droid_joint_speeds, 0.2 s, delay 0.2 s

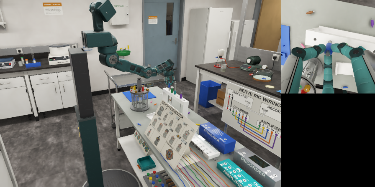R joints -15 58 44 38 -68 119, 694 243 249, 17 12 -98, -33 -93 -17, 13, tips 0 -15 152, 14 8 153, -12 7 152. Torso joints 761. Base. Camera -226 -1268 875, 35 85 -38, 92 -39 -2

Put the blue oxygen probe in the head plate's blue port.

[0.00, 0.29, 0.20, -0.06, -0.40, 0.29, 1.00, 0.000, 0.005, -0.005, -0.005, -0.005, -0.010, 0.010, -0.005, -0.010, 0.000, 0.000, 0.000, 0.00]
